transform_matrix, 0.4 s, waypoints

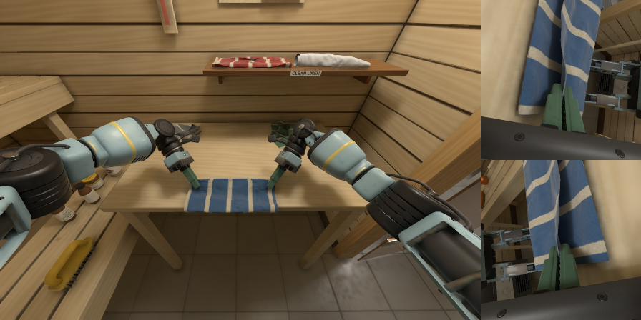R 569 -104 834, -49 56 -67, 81 0 -59, 2. L 569 150 834, -49 -54 -68, -81 1 58, 2. Base. Head 0 42. Camera 215 0 1263, 74 0 -67, 0 -100 0
right matrix: 0.322 0.811 -0.489 0.569 0.832 0.005 0.555 -0.104 0.453 -0.585 -0.673 0.834; gripper: 0.002
left matrix: 0.308 -0.814 -0.493 0.569 -0.840 0.011 -0.543 0.150 0.447 0.581 -0.680 0.834; gripper: 0.002
base: 0.000 0.000 0.000
head: -0.002 0.732

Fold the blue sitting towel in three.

right matrix: 0.323 0.810 -0.490 0.568 0.832 0.004 0.555 -0.105 0.452 -0.586 -0.672 0.833; gripper: 0.000
left matrix: 0.309 -0.813 -0.493 0.569 -0.839 0.010 -0.543 0.150 0.447 0.582 -0.680 0.834; gripper: 0.000
head: -0.004 0.732
